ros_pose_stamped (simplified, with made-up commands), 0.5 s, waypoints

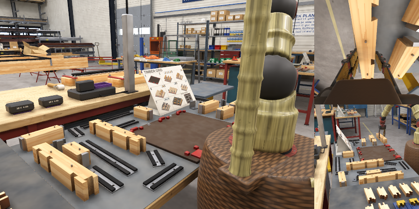R 415 -628 57, 7 -27 -96, 96 28 0, 49. Base. Camera -278 592 436, 78 -56 -27, -58 -82 0
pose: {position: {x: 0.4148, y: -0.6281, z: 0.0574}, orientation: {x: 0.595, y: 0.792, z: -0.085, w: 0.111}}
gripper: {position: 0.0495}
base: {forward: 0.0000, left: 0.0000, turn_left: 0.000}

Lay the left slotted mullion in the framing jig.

pose: {position: {x: 0.4145, y: -0.6269, z: 0.1097}, orientation: {x: 0.595, y: 0.792, z: -0.084, w: 0.111}}
gripper: {position: 0.0378}
base: {forward: 0.0001, left: 0.0001, turn_left: 0.000}
